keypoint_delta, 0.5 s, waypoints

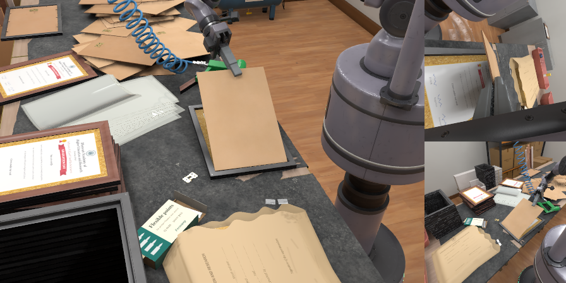R 81 646 1151, 43 48 -76, 11 -87 -48, 2. Camera 802, 1 62 79, 100 -2 0

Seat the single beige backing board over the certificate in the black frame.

R500487501500498499499506503
